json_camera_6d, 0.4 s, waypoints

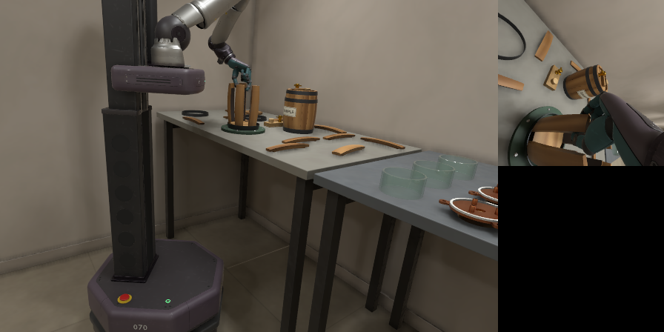R -26 -354 1458, 6 99 -11, 98 -4 20, 15, tips 15 25 124, 15 65 125, 7 45 63, -10 43 56, -22 41 51. Base. Camera 1073, 6 -95 -29
{"arm": {"position": [-0.026, -0.354, 1.458], "rotation": [-0.198, 0.122, 0.973, 0.978, -0.038, 0.204], "gripper": 0.015, "thumb": [0.015, 0.025, 0.124], "index": [0.015, 0.065, 0.125], "middle": [0.007, 0.045, 0.063], "ring": [-0.010, 0.043, 0.056], "little": [-0.022, 0.041, 0.051]}, "base": [0.000, 0.000, 0.000]}

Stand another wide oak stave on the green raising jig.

{"arm": {"position": [-0.027, -0.347, 1.462], "rotation": [-0.198, 0.139, 0.970, 0.978, -0.036, 0.204], "gripper": 0.000, "thumb": [0.017, 0.044, 0.119], "index": [0.018, 0.046, 0.119], "middle": [0.007, 0.045, 0.063], "ring": [-0.010, 0.043, 0.056], "little": [-0.021, 0.041, 0.051]}, "base": [0.000, 0.000, -0.001]}
